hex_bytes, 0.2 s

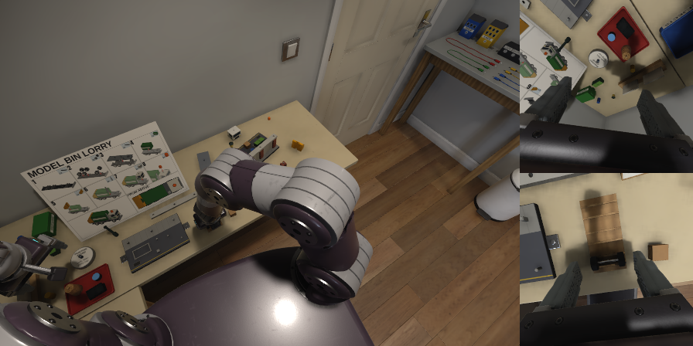R -174 830 347, -15 95 26, 85 -1 53, 74. L -520 616 140, -28 94 18, -38 6 -92, 94. Base. Camera 887, 0 84 55, 100 0 0

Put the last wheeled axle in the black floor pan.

7B47FF8F38008008003707FD7FD803800800800000800800800
